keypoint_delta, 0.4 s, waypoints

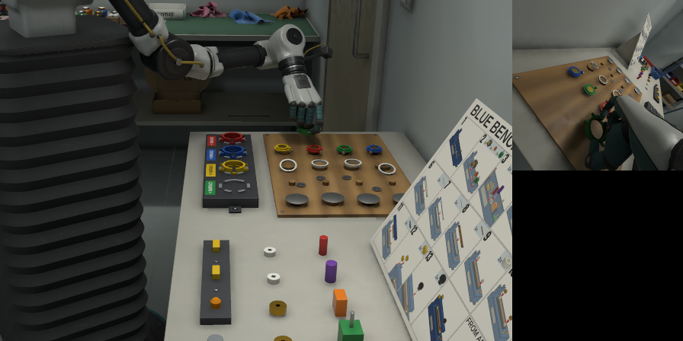R 134 524 1472, 0 100 0, 37 0 -93, 27, tips 16 19 106, 17 77 107, 6 44 65, -10 41 58, -21 40 53. Base. Camera 551, 1 39 92, 100 -2 0

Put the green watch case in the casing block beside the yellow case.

R457485422507499487496500515t500504499i501496499m500500500r500502499l500500499 B500500500
